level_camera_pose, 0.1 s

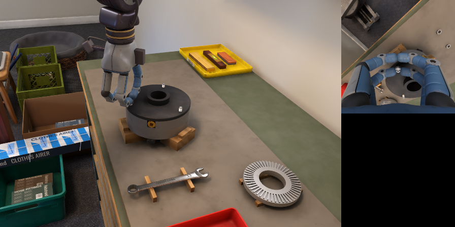R -96 375 603, 0 100 0, 29 0 96, 0, tips 18 -7 130, 18 6 129, -18 11 131, -18 -12 131. Base. Camera 483, 2 56 83, 100 -4 0
R476594401500600500529500596000t500500500i500500500m500500500r500500500 B500500500

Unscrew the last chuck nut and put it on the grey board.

R476594398500600500481500598000t500501500i500499499m500495498r500504498
